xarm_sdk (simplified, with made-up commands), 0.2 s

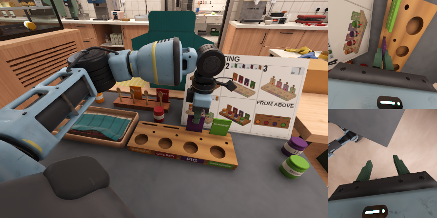R 357 -330 165, 1 0 -100, 91 -41 1, 60. L 566 198 93, -1 0 -100, -88 -48 1, 5. Base. Head 40 38. Camera 216 56 419, 60 51 -62, 64 -77 0
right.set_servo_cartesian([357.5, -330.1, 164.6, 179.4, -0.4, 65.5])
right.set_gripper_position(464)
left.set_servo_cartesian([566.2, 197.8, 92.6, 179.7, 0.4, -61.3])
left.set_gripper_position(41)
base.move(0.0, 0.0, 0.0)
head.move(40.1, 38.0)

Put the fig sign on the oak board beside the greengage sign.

right.set_servo_cartesian([357.7, -330.2, 164.5, 179.4, -0.4, 65.5])
left.set_servo_cartesian([566.3, 197.7, 91.9, 179.6, 0.5, -61.3])
left.set_gripper_position(3)
